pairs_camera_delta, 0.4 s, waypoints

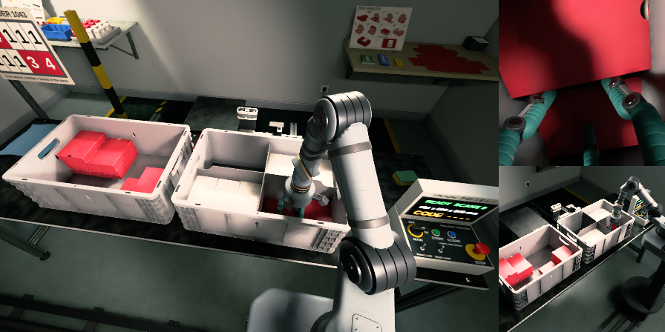R 166 195 895, 0 65 76, 34 71 -61, 74. Base. Head 10 49. Camera 871, 0 -66 -75

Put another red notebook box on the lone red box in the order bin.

position x=+16 y=-29 z=-39 rotation rx=-4.8 ry=+18.5 rz=-16.3 grip=+1 | base forward=+0 left=+0 turn_left=+0.0
